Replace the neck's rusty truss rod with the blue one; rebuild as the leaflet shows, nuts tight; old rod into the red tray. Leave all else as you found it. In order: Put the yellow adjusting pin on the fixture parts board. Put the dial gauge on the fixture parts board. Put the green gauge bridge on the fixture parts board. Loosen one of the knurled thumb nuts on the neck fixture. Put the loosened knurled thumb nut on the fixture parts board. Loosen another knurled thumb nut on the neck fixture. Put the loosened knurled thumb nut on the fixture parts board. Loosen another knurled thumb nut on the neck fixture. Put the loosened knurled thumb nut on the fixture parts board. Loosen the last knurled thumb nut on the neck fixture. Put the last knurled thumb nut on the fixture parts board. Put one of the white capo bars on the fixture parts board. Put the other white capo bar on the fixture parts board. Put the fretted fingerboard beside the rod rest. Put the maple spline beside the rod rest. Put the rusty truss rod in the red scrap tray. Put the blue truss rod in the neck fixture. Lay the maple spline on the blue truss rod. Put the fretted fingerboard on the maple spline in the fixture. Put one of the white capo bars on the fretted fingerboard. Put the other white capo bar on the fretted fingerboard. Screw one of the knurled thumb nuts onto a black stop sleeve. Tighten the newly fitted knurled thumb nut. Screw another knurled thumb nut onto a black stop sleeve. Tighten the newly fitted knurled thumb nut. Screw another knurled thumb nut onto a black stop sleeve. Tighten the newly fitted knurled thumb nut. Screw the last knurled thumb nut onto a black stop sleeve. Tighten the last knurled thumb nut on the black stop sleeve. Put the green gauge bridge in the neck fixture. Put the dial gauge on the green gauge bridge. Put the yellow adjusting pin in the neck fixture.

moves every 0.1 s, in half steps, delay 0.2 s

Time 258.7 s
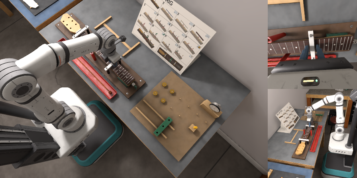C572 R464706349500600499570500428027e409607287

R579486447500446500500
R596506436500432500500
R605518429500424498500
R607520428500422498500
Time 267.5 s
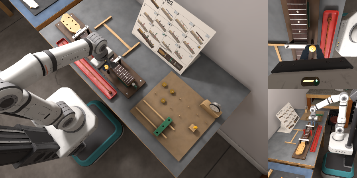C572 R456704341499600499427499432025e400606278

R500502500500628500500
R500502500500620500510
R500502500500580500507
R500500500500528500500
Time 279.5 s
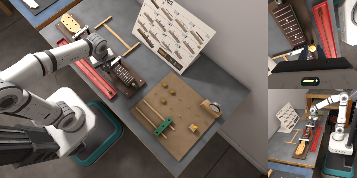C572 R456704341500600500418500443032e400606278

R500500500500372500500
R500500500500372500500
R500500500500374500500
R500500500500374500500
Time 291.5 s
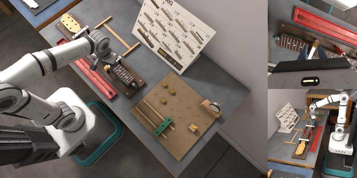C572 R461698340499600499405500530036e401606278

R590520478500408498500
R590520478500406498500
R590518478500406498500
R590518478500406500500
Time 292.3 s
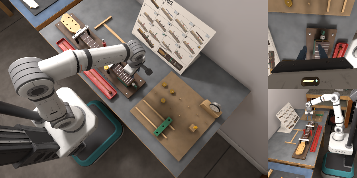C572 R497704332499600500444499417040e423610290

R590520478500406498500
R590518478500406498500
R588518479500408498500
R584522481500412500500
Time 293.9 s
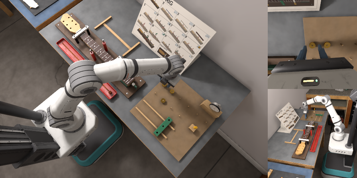C572 R537717322500600500574500433040e455624295

R502522500
R500516500
R500510500
hold
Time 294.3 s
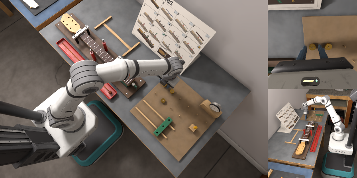C572 R537722322500600500574500433040e456625296

hold
R498500500500500500460
hold
R500502500
hold
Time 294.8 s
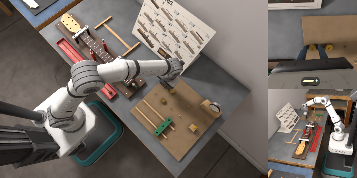C572 R537723322500600500574500433040e457626296

hold
hold
hold
hold
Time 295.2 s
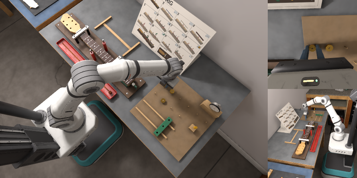C572 R537723322500600500574500433024e457626296

R500486498
R498468500
R494442503500494500500
R489426507500484500500
R471434515500462500500
R452454525500440500500
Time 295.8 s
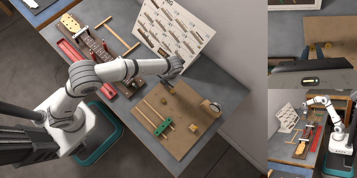C572 R537717323500600500575500434024e454624295

R437472533500422500500
R432480537500414500500
R430484538498410500500
R430484538498410500500
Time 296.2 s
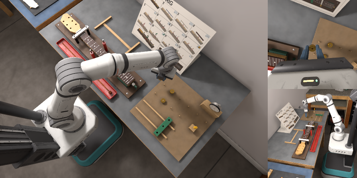C572 R528707327500600500594500467024e446619295

R430484538500410502500
R430484538500410502500
R430484540500410500500
R430484540500410500500
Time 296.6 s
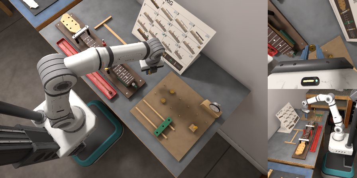C572 R514704335500600499595500530024e435614295

R430484538500410502500
R432486537500410502500
R430486538500408500500
R430484538500408500500
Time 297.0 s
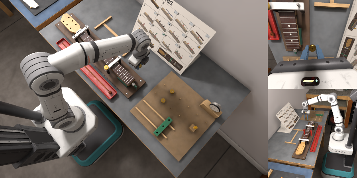C572 R499700343500600499558501581024e426611295

R430482538500410502500
R432486537500412502500
R435490535500418502500
R443498530500426500500
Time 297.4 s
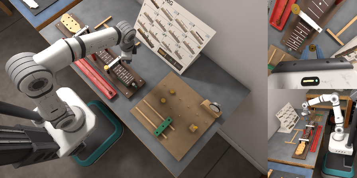C572 R485697350500600499497501600024e418609293

R460510522502448502500
R477520512502472502500
R492516505500490500500
R498506500500496500500
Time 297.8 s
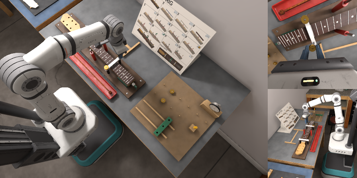C572 R473697357500600499449501586024e413608292

hold
hold
R500500500
R498504500
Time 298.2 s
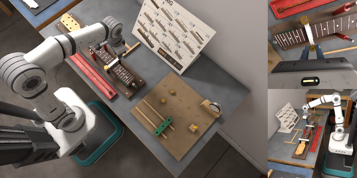C572 R472699357500600500444500583024e414608293

R500508500
R500510500
R500512500
R500512500
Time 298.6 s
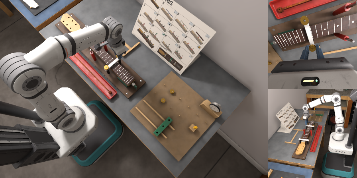C572 R472700357500600500444500583024e414608293

R500512500
R500510500
R500510500
R500506500
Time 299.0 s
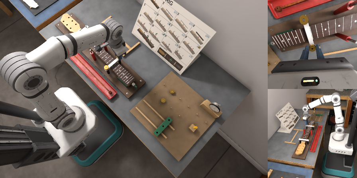C572 R472702357500600500444500583024e414608293

hold
hold
R500504500500550500500
R500504500500600500500
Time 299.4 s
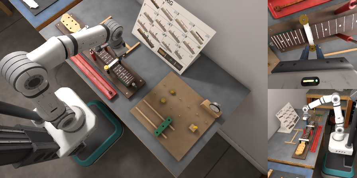C572 R472703357500600500444500583024e415608294

R500504500500624500500
R500504500500626500500
R500504500500628500500
R500504500500628500500
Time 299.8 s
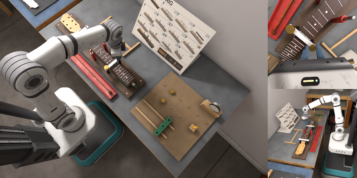C572 R472703357500600500507501600024e415609294

R500504500500628500500
R500504500500628500500
R500504498500628500500
R498504498500628500500
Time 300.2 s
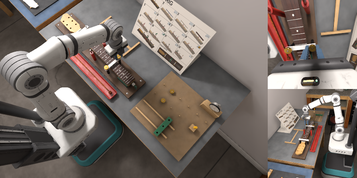C572 R472703357500600499582500557024e415609294

R498504498500626500500
R498504498500626500500
R498504498500628500500
R498504498500628502500
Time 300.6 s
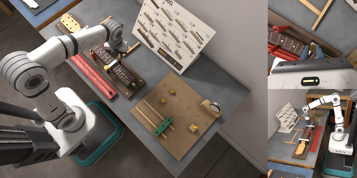C572 R473703357500600500596500472024e415609294

R498504498500628502500
R498504498500628500500
R498504498500628500500
R498504500500628502500
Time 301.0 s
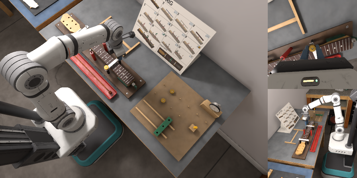C572 R473704357500600499538499407024e415609294

R498504500500628502500
R498504500502626500500
R498504500502626500500
R498504500500628500500
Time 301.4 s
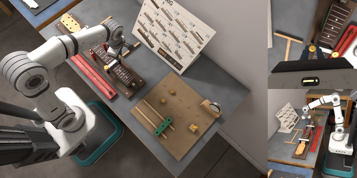C572 R473704357500600499451499413024e415609294

R498504500500628500500
R498504500502628500500
R498504500502628500500
R498504500500620500510
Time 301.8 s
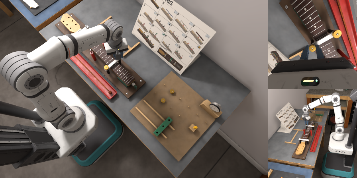C572 R473704357500600499401500483024e415609294

R498502500500580502508
R498502500500528500500
R500500500500460500500
R500498500500406500500
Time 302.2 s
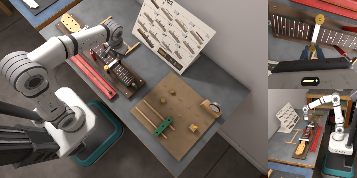C572 R472704357500600500413500549030e415609294

R500500500500378500500
R500500500500374500500
R500500500500374500500
R500500500500374500500
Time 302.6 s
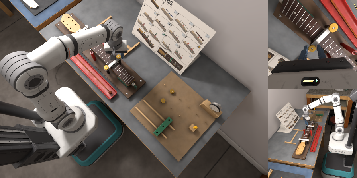C572 R472704357500600499401500486032e415609294

R500500500500372500500
R500498500500372500500
R500500500500374500500
R500500500500374500500
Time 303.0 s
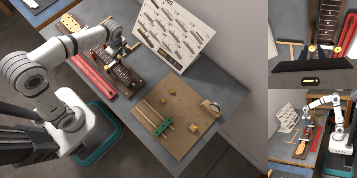C572 R472704357500600500449500414032e415609294

R500500500500374500500
R500500500500374500500
R500500500500374500500
R500500500500374500500
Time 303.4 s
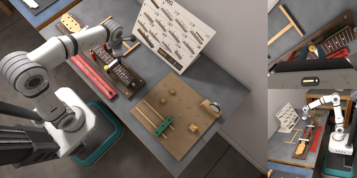C572 R472704357500600500535500406032e415609294

R500500500500374498500
R500500500500374498500
R500498500500372500500
R500498500498372500500
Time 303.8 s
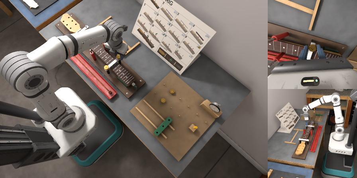C572 R472704357500600500595500469032e415609294

R500500500500374500500
R498500500500374500500
R500500498500374500500
R500500500500374498500
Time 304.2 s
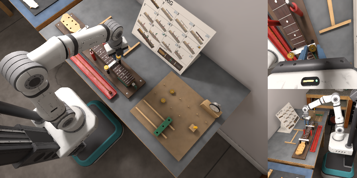C572 R472704357499600500583501555032e415609294

R500500500500374500500
R500500500500380500468
R502500500500420500500
R500500500500474500500
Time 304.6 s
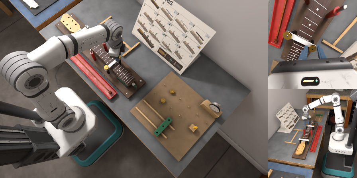C572 R472704357500600499509501600032e415609294

R500500500500542500500
R500500500500596500500
R500500500500622500500
R500500500500626500500
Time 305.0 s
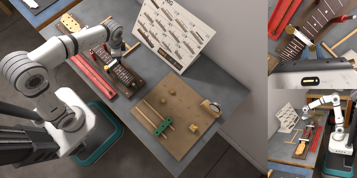C572 R472704357500600499506501600024e415609294

R500500500500626500500
R500500498500626500500
R500500498500626500500
R500500498500628500500
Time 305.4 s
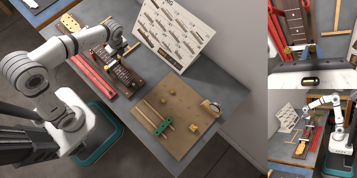C572 R472704357500600499582501558024e415609294

R498500498500628500500
R498500498500626500500
R498500498500626500500
R498500498500626500500
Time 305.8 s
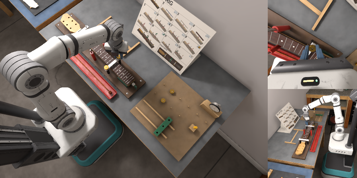C572 R473704357500600500596500472024e415609294

R498500498500626500500
R498500498500628500500
R498500498500628500500
R496500498500626500500
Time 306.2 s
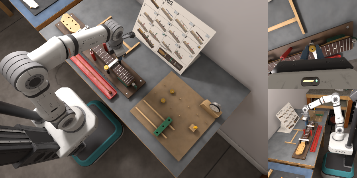C572 R473704357500600500538500408024e415609294

R496500500500626500500
R496500500500626500500
R496500500500626500500
R496500500500626500500
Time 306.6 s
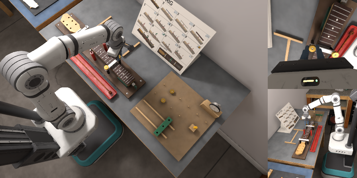C572 R473704357500600499451500413024e415609294

R498500500500628500500
R498500500500628502500
R498500500500626500500
R498500500500618500500
